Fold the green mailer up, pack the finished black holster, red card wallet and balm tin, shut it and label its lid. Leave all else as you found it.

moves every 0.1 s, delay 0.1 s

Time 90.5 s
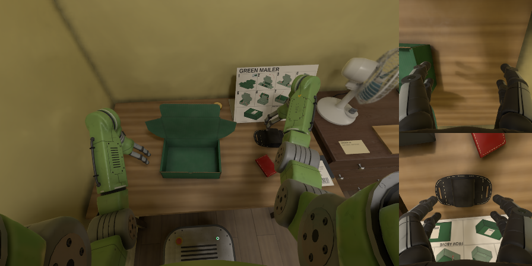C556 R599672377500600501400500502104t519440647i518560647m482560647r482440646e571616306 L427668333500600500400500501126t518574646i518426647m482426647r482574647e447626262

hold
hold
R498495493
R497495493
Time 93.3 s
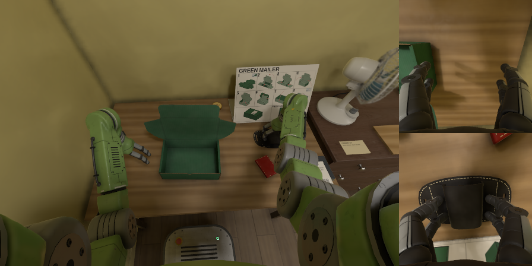C556 R599695375500600500400500506077t519451647i518545647m482547647r482457646e571619304 L427669333499600499400499501126t518574646i518426647m482426647r482574647e446626260

Rt500504500i500495500m500495500r500500501
Rt500504500i500495500m500495500r500499500
Rt500504500i500500499m500500499
Rt499500500i500501500m500501500
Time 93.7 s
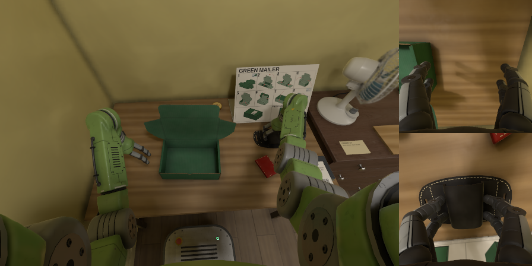C556 R599695375500600500400500506069t519456647i518541647m482543647r482457647e571619304 L427669333499600499400499501126t518574646i518426647m482426647r482574647e446626260

Rt500511499i500485498m500485498r500516498
R500499499t500522497i500469494m500468494r500531494
Rt500530493i500458487m500457488r500542488
Rm500459488r500540488
hold
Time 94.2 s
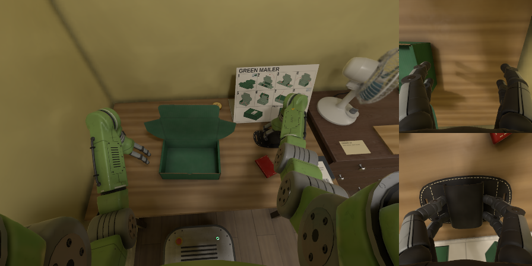C556 R599695375500600500400500506063t518459646i518538646m482540646r482461646e571618305 L427669333499600499400499501126t518574646i518426647m482426647r482574647e446626261

hold
R500491499
R500480499
R500465499
R499453498
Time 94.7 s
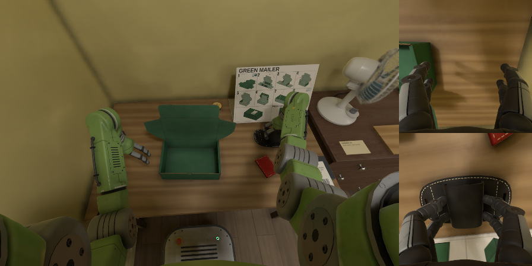C556 R599691375500600500400500506063t518459646i518538646m482540646r482461646e570619304 L427669332499600499400499501126t518574646i518426647m482426647r482574647e445626260

R498447498
R494450495
R480467483
R466486471
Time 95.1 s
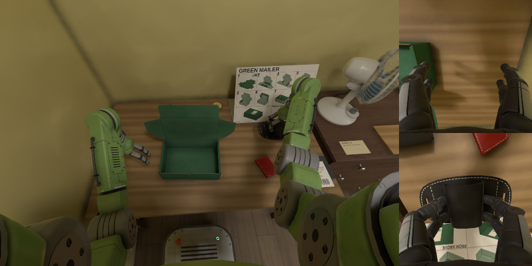C556 R598671374500600501400500506063t518459646i518538646m482540646r482461646e570617302 L427669332499600499400499501126t518574646i518426647m482426647r482574647e446626260

R457497465
R454499465499499500500
R453500466
R453500468
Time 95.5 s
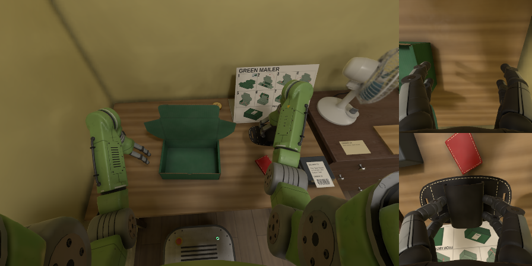C556 R582668362501600501400500505063t518459646i518538646m482540646r482461646e561625289 L427669332499600499400499501126t518574646i518426647m482426647r482574647e446626260

R452500470
R450500472499499501500
R449500474
R448500476
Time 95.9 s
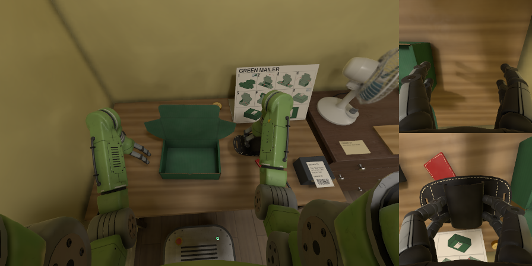C556 R562668349501600501400500505063t518459646i518538646m482540646r482461646e552629276 L427669333499600499400499501126t518574646i518426647m482426647r482574647e446626261

R447500479499499500500
R446500482
R446500485
R446500488500499501500
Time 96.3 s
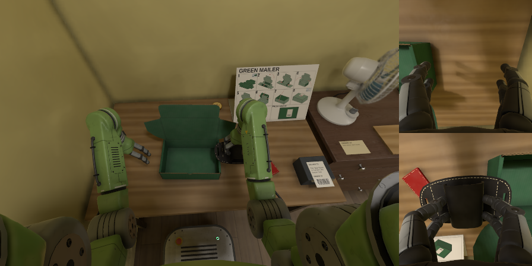C556 R540668341501600500400501504063t518459646i518538646m482540646r482461646e547631269 L427669333499600499400499501126t518574646i518426647m482426647r482574647e446626261

R444500492
R444500495
R444499499
R444499503500499501500
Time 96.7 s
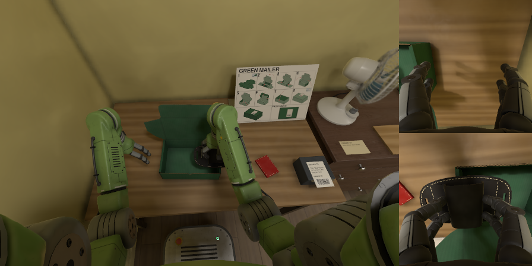C556 R516668338501600501400501503063t518459646i518538646m482540646r482461646e541632270 L427669333499600499400499501126t518574646i518426647m482426647r482574647e446626261

R445499508
R449499510500499501500
R468498506
hold
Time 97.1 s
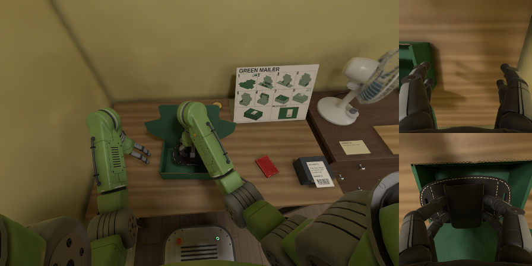C556 R493668341501600500400501502063t518459646i518538646m482540646r482461646e531630278 L427669333499600499400499501126t518574646i518426647m482426647r482574647e446626261

R500499499
hold
R501499499500500501500
hold
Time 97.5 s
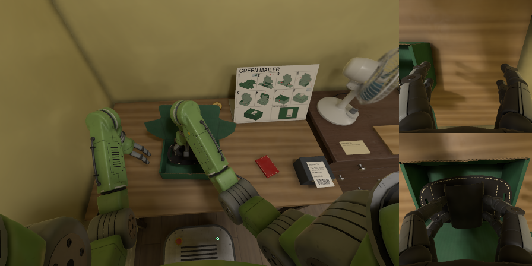C556 R490668341501600500400501501063t518459646i518538646m482540646r482461646e529630280 L427669333499600500400499501126t518574646i518426647m482426647r482574647e446626261

R501502500
R501517500
R501532500
R501538499
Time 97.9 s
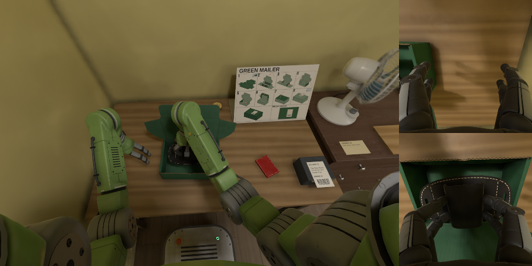C556 R490671341500600500400500501063t518459646i518538646m482540646r482461646e530632279 L427669333500600499400500501126t518574646i518426647m482426647r482574647e446626261

R501536499
R501531499
R501525499
R501520499
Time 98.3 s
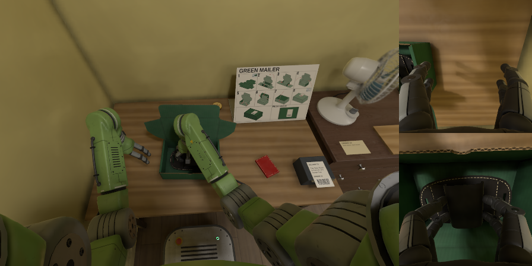C556 R490686341500600500400500501063t518459646i518538646m482540646r482461646e531636277 L427669333499600499400499501126t518574646i518426647m482426647r482574647e446626261

R500516499
R500509499
hold
hold
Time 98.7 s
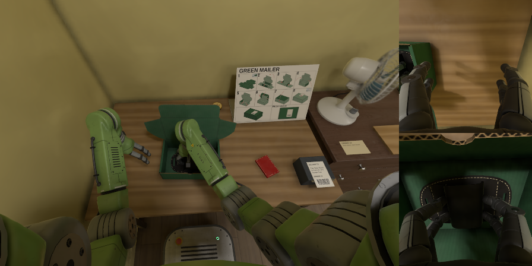C556 R490694341500600500400500501063t518459646i518538646m482540646r482461646e532637276 L427669333500600499400500501126t518574646i518426647m482426647r482574647e446626261

hold
hold
R501499500
R502500501
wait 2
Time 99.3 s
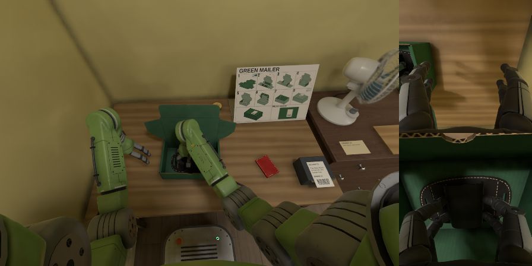C556 R491694342500600500400500501063t518459646i518538646m482540646r482461646e532637277 L427669333500600499400500501126t518574646i518426647m482426647r482574647e446626261

hold
Rt500514498i500478496m500479496r500521496
Rt500499500i500499500m500499500r500501500
Ri500501500m500501500r500499500
Rt500499500i500501500m500501500r500499500
Rt500499500i500501500m500501500r500499500
Rt500498500i500502500m500502500r500498500
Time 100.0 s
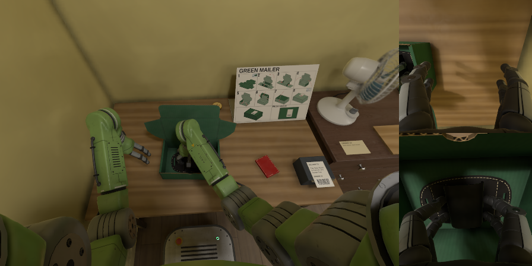C556 R491694342500600500400500501069t518457646i518541647m482543646r482458646e532637277 L427669333500600499400500501126t518574646i518426647m482426647r482574647e446626261

Rt500492500i500510500m500508500r500491500
Rt500488500i500514500m500513500r500486500
Rt500484500i500518500m500516500r500483500
Rt500487500i500515500m500515500r500485500
Rt500491500
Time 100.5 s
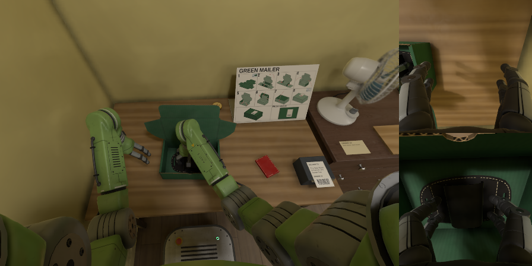C556 R491694342500600500400500501094t518444647i518554647m482555647r482446647e532637277 L427669333500600499400500501126t518574646i518426647m482426647r482574647e446626261

hold
Rm500501500
hold
hold
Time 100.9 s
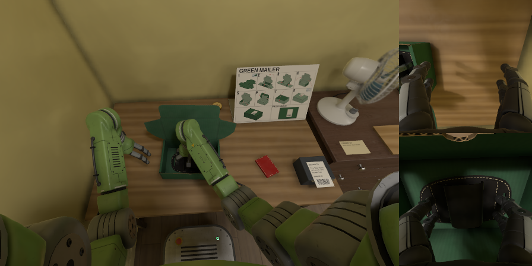C556 R491694342500600500400500501112t518436647i518563647m482564647r482437647e532637277 L427669333500600499400500501126t518574646i518426647m482426647r482574647e446626261

hold
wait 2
R501494499
R501484499
R500471499
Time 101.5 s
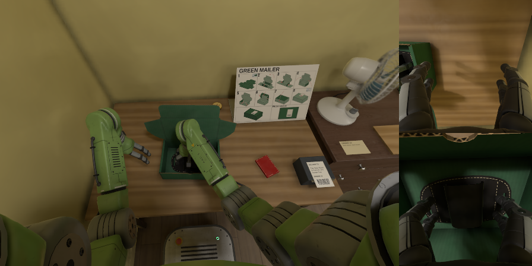C556 R491693342500600500400500501112t518435646i518563647m482564647r482436647e532637277 L427669333500600499400500501126t518574646i518426647m482426647r482574647e446626261

R501460499
R503454499
R505453500
R517465500499497500500
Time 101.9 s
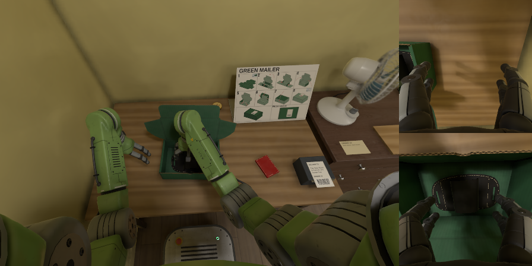C556 R491678342500600501400500501112t518435646i518563647m482564647r482436647e531634278 L427669333500600499400500501126t518574646i518426647m482426647r482574647e446626261

R536484500499494500500
R551498500499493499500
R555501500500493499500
R555502500500493499500
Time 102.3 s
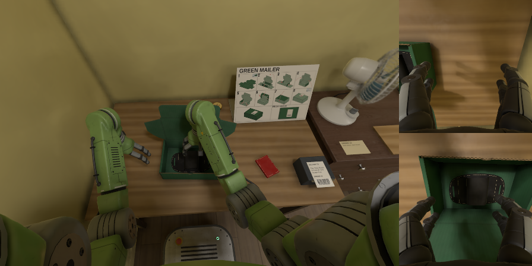C556 R504669342499600500400499495112t518435646i518564647m482564647r482436647e536632277 L427669333500600499400500501126t518574646i518426647m482426647r482574647e446626261

R554502499500493499500
R554502498500493499500
R553502498500493499500
R554503497500492499500
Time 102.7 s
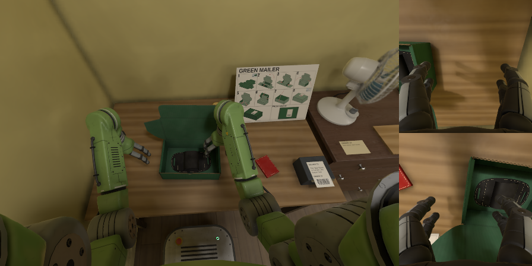C556 R527670342499600500401499484112t518435646i518564647m482564647r482436647e544633271 L427669333500600499400500501126t518574646i518426647m482426647r482574647e446626261

R554503496500492499500
R554502495500493499500
R554502494500493499500
R553503493500493499500
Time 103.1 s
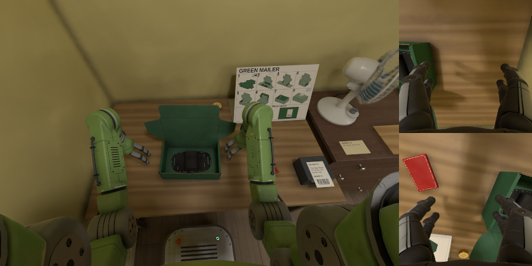C556 R550671341499600500404499473112t518435646i518564647m482564647r482436647e549632267 L427669333500600499400500501126t518574646i518426647m482426647r482574647e446626261

R553503492500493499500
R552502490500493499500
R552503488500493499500
R540502490500494499500
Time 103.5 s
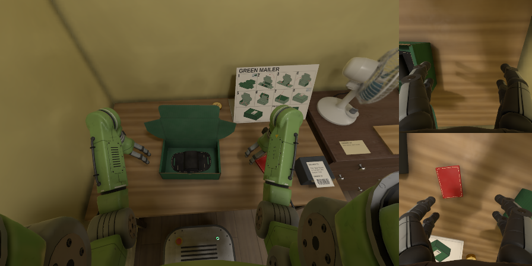C556 R572672337499600500407499463112t518435646i518564647m482564647r482436647e553632266 L427669333500600499400500501126t518574646i518426647m482426647r482574647e446626261

R520500495
hold
hold
hold
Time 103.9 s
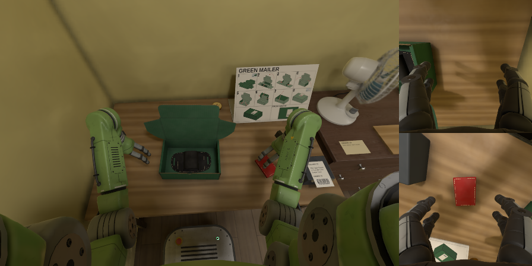C556 R583673335499600500409499458112t518435646i518564647m482564647r482436647e555631266 L427669333499600499400499501126t518574646i518426647m482426647r482574647e445626261

hold
hold
R499500498
hold
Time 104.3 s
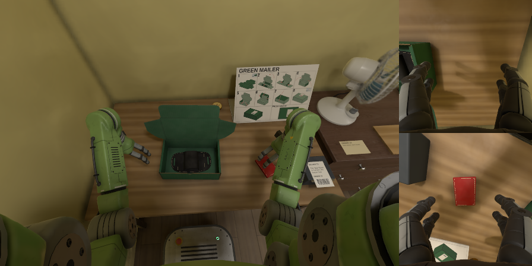C556 R583673335500600500409500458112t518435646i518564647m482564647r482436647e555631266 L427669333499600499400499501126t518574646i518426647m482426647r482574647e446626261

Re499488499
hold
Re499490500
Re500491500
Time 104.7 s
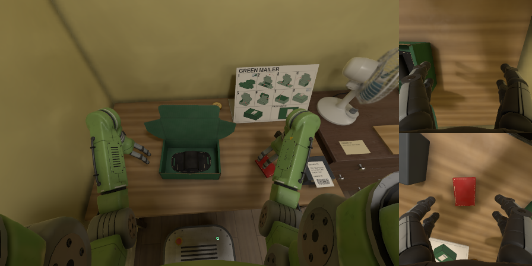C556 R582673335500600500409500458112t518435646i518564647m482564647r482436647e555631266 L427669333499600499400499501126t518574646i518426647m482426647r482574647e446626261

Re500491500
R500503499t500504500i500498500m500498500r500502500
R500520499t500507500i500496500m500496500r500504500
R501538499500499500500m500496500r500504500
R501544499i500496500m500496500r500504500
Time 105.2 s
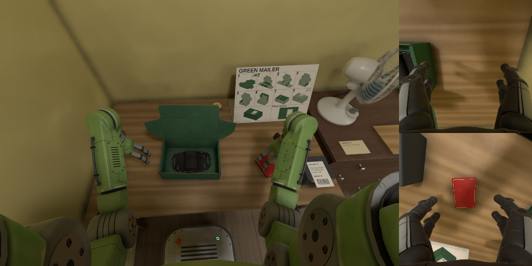C556 R583679335500600500409500458105t518440646i518561647m482561647r482439647e555632265 L427669333499600499400499501126t518574646i518426647m482426647r482574647e446626261

R501540500i500496500m500495500r500505500
R500533500t500501500i500496500
R499526499t500502500i500496500m500495500r500505500
R499515498t500503500i500496500m500495500r500505500
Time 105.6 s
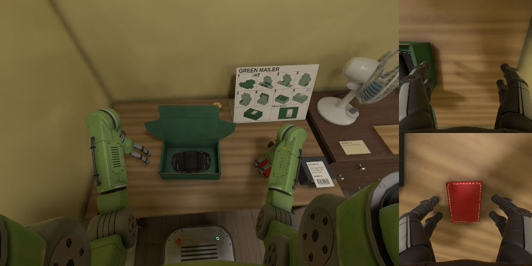C556 R583695335500600499409499458098t518443647i518557647m482556647r482444647e554637264 L427669333499600499400499501126t518574646i518426647m482426647r482574647e446626261

Rt500503500i500496500m500495500r500505500
Rt500503500i500496500m500495500r500505500
Rt500503500i500495500m500495500r500505500
Rt500503500i500495500m500495500r500505500
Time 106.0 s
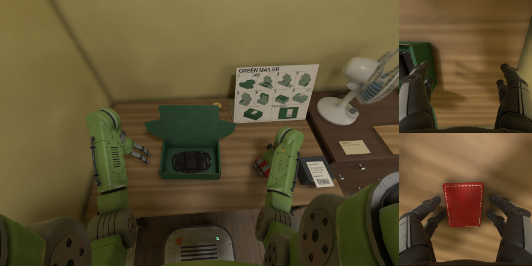C556 R583698335500600500409500458090t518446646i518552647m482551647r482449647e554638263 L427669333499600499400499501126t518574646i518426647m482426647r482574647e446626261

Rt500504500i500495500m500495500r500505500
Rt500504500i500495500m500495500r500505500
Rt500504500i500495500m500495500r500505500
Rt500504500i500495500m500495500r500505500
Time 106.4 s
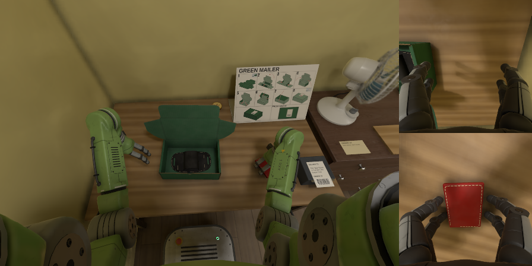C556 R583697335500600500409500458080t518451646i518547647m482545647r482455647e554638263 L427669333499600499400499501126t518574646i518426647m482426647r482574647e446626261

Rt500504500i500495500m500495500r500505500
Rt500503500i500495500m500495500r500505500
Rt500504500i500495500m500500501r500499500
Rt500505500i500495500m500501500r500499500
Rt500505500i500501500
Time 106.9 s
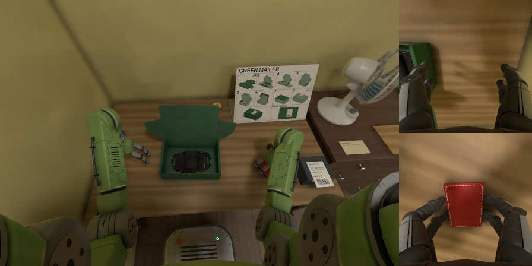C556 R583697335500600500409500458070t518456646i518542647m482542647r482456647e554638263 L427669333499600499400499501126t518574646i518426647m482426647r482574647e446626261

Ri500493499m500492499r500508499
Rt500510499i500484498m500483498r500517498
Rt500514498i500476496m500476496r500523497
Rr500521497
R500498500i500480496
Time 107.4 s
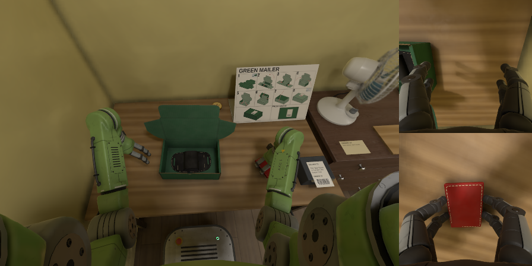C556 R583698335500600500409500458063t518459646i518538646m482539646r482460646e554638263 L427669333499600499400499501126t518574646i518426647m482426647r482574647e446626261

R500491500i500482497m500482497r500520497
R501480500t500513498
R500466499
R500454499
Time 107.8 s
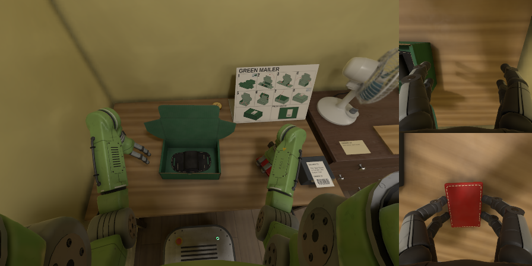C556 R583692335500600500409500457061t518460646i518537646m482538646r482460646e554637263 L427669333499600499400499501126t518574646i518426647m482426647r482574647e446626261

R500446499
R497447500
R482463506499503500500
R465482512499505500500
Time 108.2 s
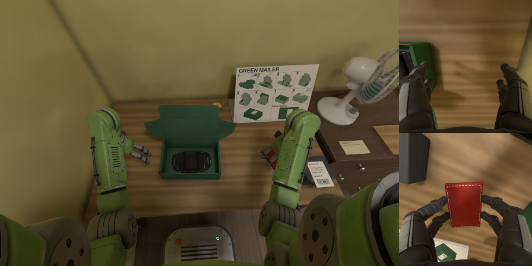C556 R582671335500600501409501458061t518460646i518537646m482538646r482460646e555631266 L427669333499600499400499501126t518574646i518426647m482426647r482574647e446626261

R452493512499507500500
R447497508500508501500
R444499504500508501500
R444499502500507501500
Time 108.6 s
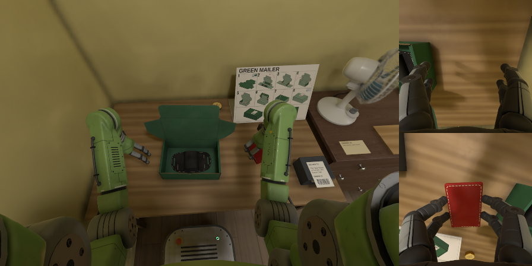C556 R561668340500600500405500468061t518460646i518537646m482538646r482460646e552630267 L427669333499600499400499501126t518574646i518426647m482426647r482574647e446626261

R444499501500507501500
R445500501500508501500
R445500501500508501500
R444500500500508501500
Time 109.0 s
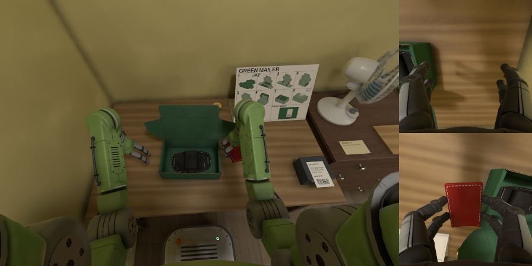C556 R537668341501600499402500479061t518460646i518537646m482538646r482460646e547631269 L427669333499600499400499501126t518574646i518426647m482426647r482574647e446626261

R444499500501508501500
R444499500501507501500
R444499499500507501500
R445499499500508501500
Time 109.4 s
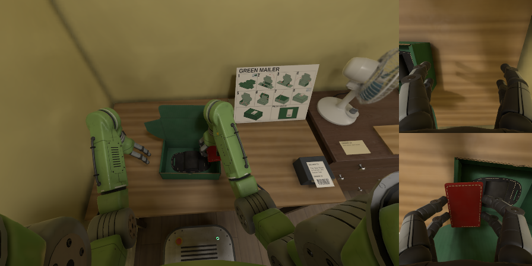C556 R513668341501600500401501490061t518460646i518537646m482538646r482460646e540633273 L427669333499600499400499501126t518574646i518426647m482426647r482574647e446626261

R445499500500508501500
R448499500500507501500
R468499499500504501500
R489499499
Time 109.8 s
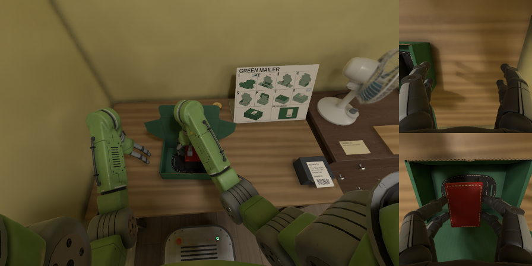C556 R491668341501600499400501501061t518460646i518537646m482538646r482460646e530632280 L427669333499600499400499501126t518574646i518426647m482426647r482574647e446626261

hold
hold
hold
hold
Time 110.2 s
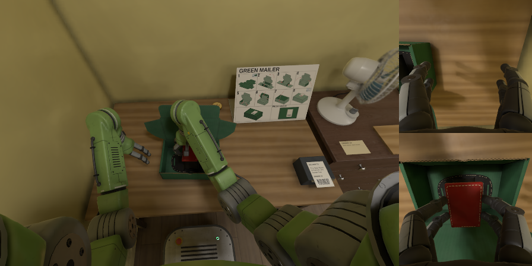C556 R490668341500600499400500501061t518460646i518537646m482538646r482460646e529632280 L427669333499600499400499501126t518574646i518426647m482426647r482574647e446626261

R501499500
R502499500
hold
hold
